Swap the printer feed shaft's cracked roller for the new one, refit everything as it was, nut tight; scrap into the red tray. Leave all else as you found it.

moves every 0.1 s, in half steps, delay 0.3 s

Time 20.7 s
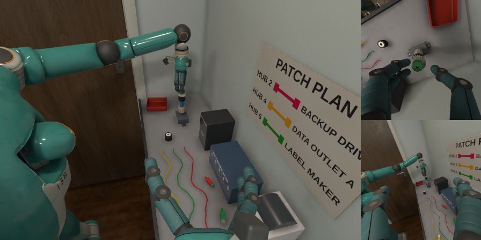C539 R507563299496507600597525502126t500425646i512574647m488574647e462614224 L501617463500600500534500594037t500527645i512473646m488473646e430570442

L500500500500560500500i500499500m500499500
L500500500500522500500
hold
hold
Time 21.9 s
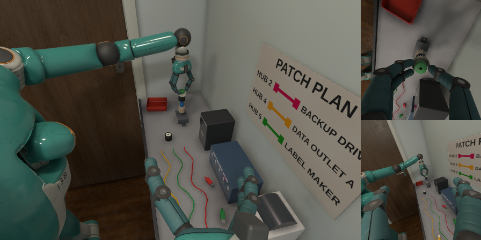C539 R507563299496507600597525502126t500425646i512574647m488574647e462614224 L501620461500600500588500547027t500523645i512479646m488479646e430571442

Lt500501500i500504500m500504500
L500500500500494500500t500502500i500505500m500504500
L500500500500456500500t500499500i500501500m500499500
L500500500499414498500t500487496i500508497m500508497
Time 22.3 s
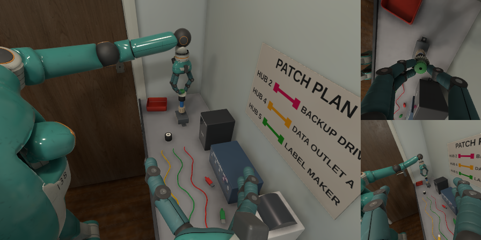C539 R507563299496507600597525502126t500425646i512574647m488574647e462614224 L501620461500600500588500547020t500520645i512483647m488483646e430571442

L501500502499394498500t500475489i500517492m500518492
L500500500500390500500t500475488i500518492m500520491
L502500499500388500500m500521491
L503498498499388498500t500474487i500519491m500523490e501500497
